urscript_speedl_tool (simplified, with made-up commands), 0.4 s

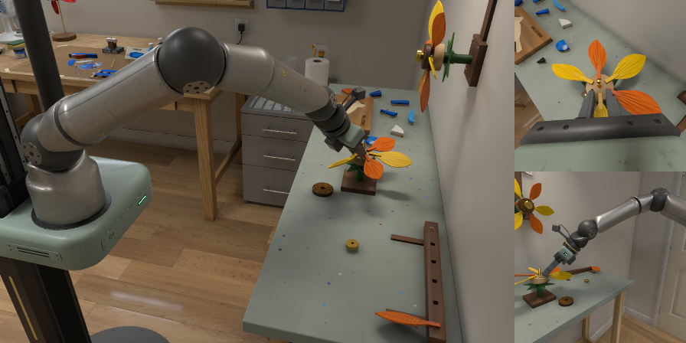R 251 543 970, 53 75 39, 59 0 -81, 20. Camera 658, 0 53 85, 100 1 0

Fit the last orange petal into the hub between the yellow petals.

speedl(in_tool([0.004, 0.071, -0.067, -0.08, 0.00, 0.10]), a=5)
rq_move(210)
